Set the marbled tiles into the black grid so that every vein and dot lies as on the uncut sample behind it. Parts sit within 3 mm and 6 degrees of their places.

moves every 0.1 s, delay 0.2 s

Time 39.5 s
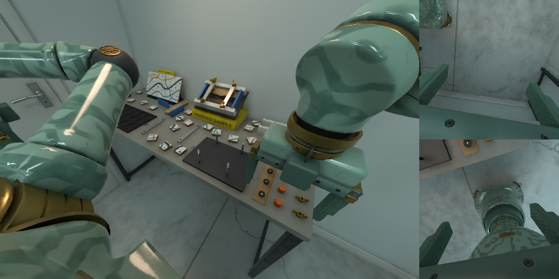C539 R533561287500600500581500441110e595513249 L378564317500600500419500559110e447519339 E536539

hold
R500497499e499492497 L500497499
R499490499e497480493 L499491499e500490497
R499481498e494469490 L499483498e500482495
R499475498e493464488 L499476498e500477494
R500474499501500500500e493465489 L500474499501500500500e501476494
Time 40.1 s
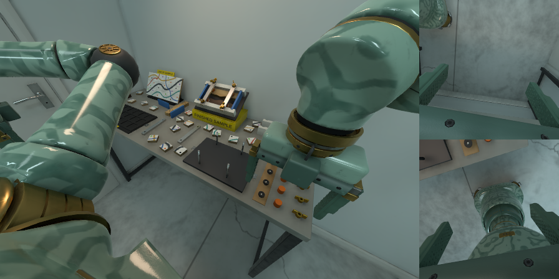C539 R534560287500600500581500441110e594511248 L378563318500600500419500559110e447519339 E536539

R500478500e494471491 L500477500e501478495
R500480500500500500500e495475493 L500480500e501480495
R500482500e495477494 L501482500e501482496
R500483500e495477494 L501482500499500500500e502483496
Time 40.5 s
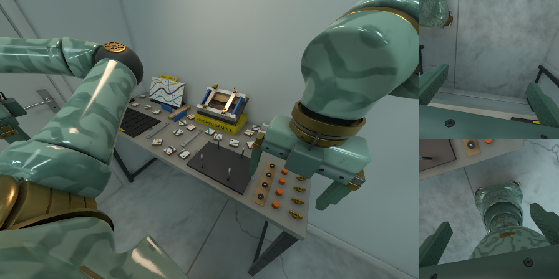C539 R536559290501600501581500441110e594504247 L381562321500600501419499559110e450517340 E536539

R501487500e496481496 L501486500e502487497
Re498488498 Le501493499
hold
hold
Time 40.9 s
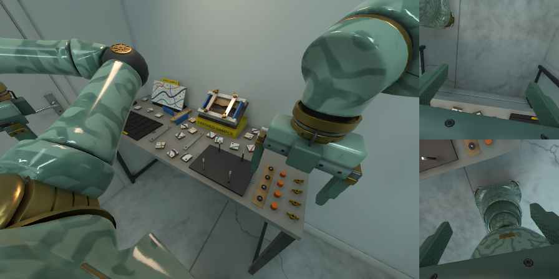C539 R538561293501600501581500441110e593504247 L383564324500600500419500559110e453519341 E536539

L500499500
hold
hold
hold
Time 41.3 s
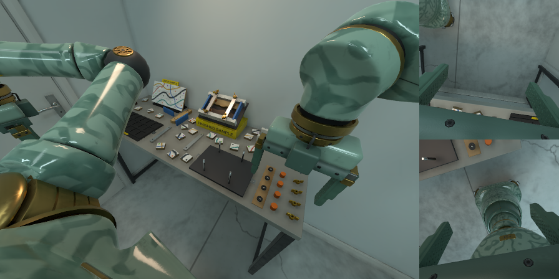C539 R538562293501600501581500441110e593504247 L383564324500600500419500559110e453519341 E536539

L499500498499500501500
R500500500 L498500495497500502500
L497499493495501502500
L496499491494501503500
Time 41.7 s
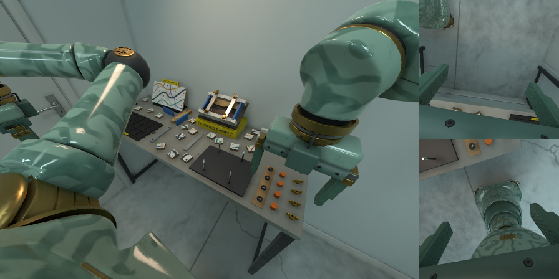C539 R538561293501600501581500441110e594504247 L382564323498600498419500559110e453520341 E536539

L494499489493501504500
L493499487491501504500e500517504
L493498485489501505500e498521504
L492496483488501506500e498520503
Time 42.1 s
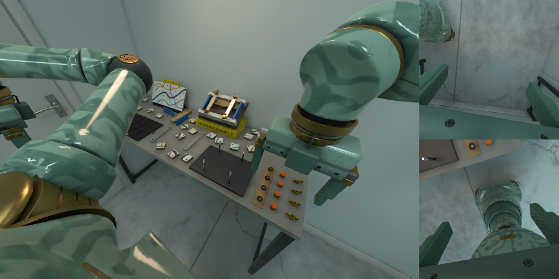C539 R538562293501600501581500441110e594504247 L380564319493599488420502560110e453523342 E536539

L491494481487501507500e500522503
L491492480485502507500e500525503
L490490479483502507500e498526502
L490487478482501508500e497529501
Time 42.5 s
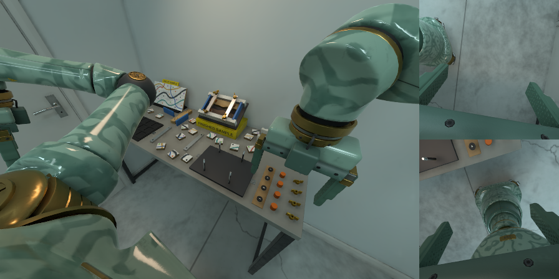C539 R538562293501600501581500441110e594504247 L376561310482593467421507561110e453535344 E536539

L490483477480501508500e496531500
L491479477479501509500e494532498
L492476478478501509500e493534496
L493472479476500510500e491535494
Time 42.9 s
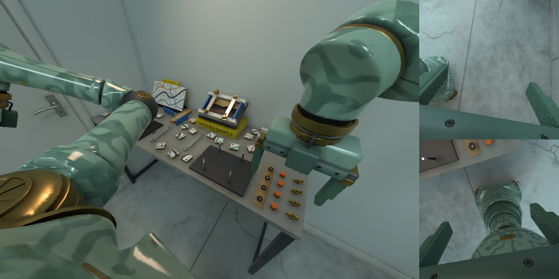C539 R538561293501600501581500441110e594504247 L372554301471576442421515559110e451548343 E536539

L495468482475500510500e489536492
L498463486475499511500e487536490
L502458491477499514500e484535488
L507454502483501518500e482534486
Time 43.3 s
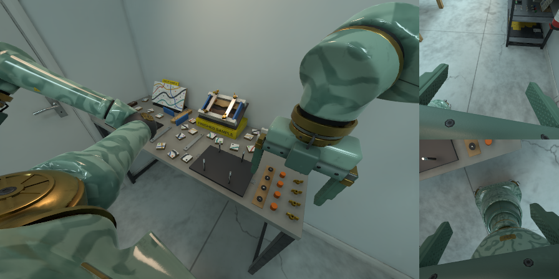C539 R538562293501600501581500441110e594504247 L370542294462549421418522553110e448560341 E536539

L515451516490506524500e480531484
L522455530497512529500e480527483
L528462541500518529500e479524483
L533469549499523527500e478521482
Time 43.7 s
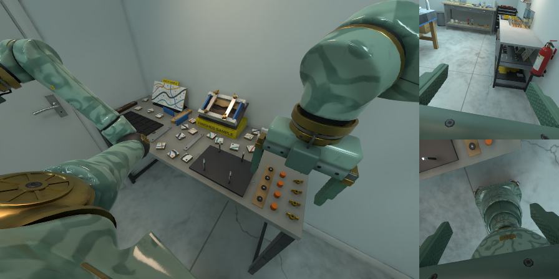C539 R538561293501600501581500441110e594504247 L375522298448517416416507554110e440574335 E536539

L537478555497527526500e478519481
L542488560493530524500e478518479
L548501565488532522500e476517478
L552516566483534519500e475514477
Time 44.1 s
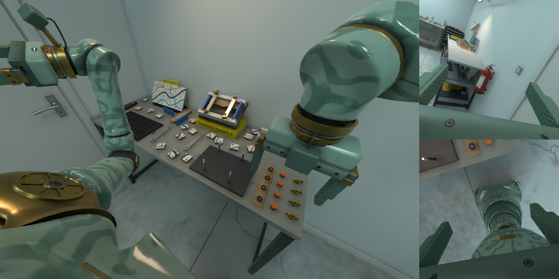C539 R538562293501600501581500441110e594504247 L394509324417481447451478584110e428586325 E536539

L555530563479535516500e473510477
L556544556475535514500e471503479
L556559548470535512500e469497480
L554573538465533511500e469492482
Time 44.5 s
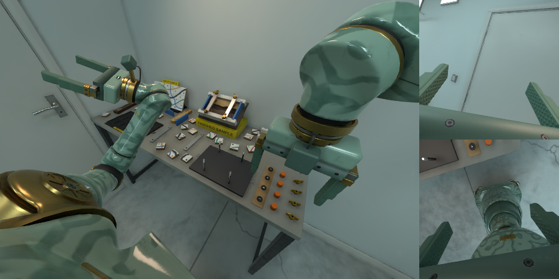C539 R538562293501600501581500441110e593504247 L419522351414450505504502600110e416590315 E536539

L549582524462529513500e470488485
L547556499473519523500e476485492
L548486468506505535500e489483506
L550432442537493539500
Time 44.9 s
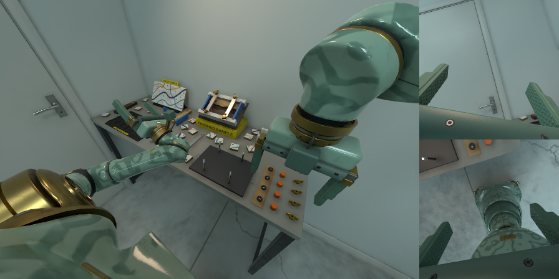C539 R538562293501600501581500441110e594504247 L439551361437450559535549580110e406588309 E536539

L555424424551485537500
L560445413555480534500
L564475411555476530500
L568502417555473528500
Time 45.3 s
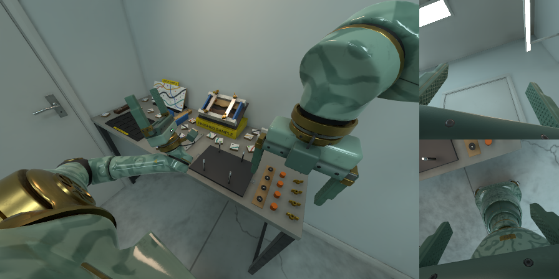C539 R538562293501600501581500441110e593504247 L465526329479402500497501600110e405580316 E536539

L571526431554469525500
L571546450555467521500e504479516
L567559468557469516500e506476518
L552559480553479511500e509477518
